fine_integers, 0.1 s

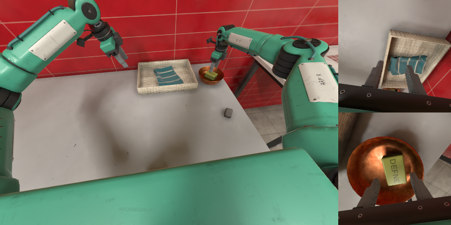R 777 -414 79, 0 0 -100, 65 -76 0, 61. L 670 118 242, 15 -30 -94, 99 3 15, 45. Base. Head -9 54. Camera 128 -11 551, 57 -9 -82, -15 -99 0
77725,-41378,7932,29432,10908,-22,6056,66975,11782,24211,19890,19953,-1502,4477,0,0,0,-1487,9506

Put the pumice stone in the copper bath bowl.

77288,-41318,8327,29430,10915,-30,6056,67003,11748,24195,19890,19951,-1504,4477,12,17,0,-1474,9502
